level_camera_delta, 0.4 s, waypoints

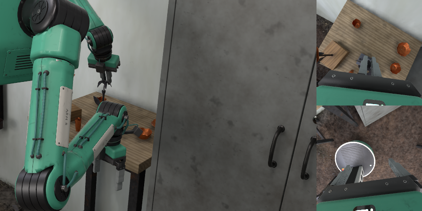R -79 766 1268, 0 100 0, 63 0 -77, 110. L -137 627 1750, 12 91 40, 96 -1 -27, 11. Camera 819, 4 38 93, 99 -10 0

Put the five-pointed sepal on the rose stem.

R500500500500500500500 L500510500500500500489
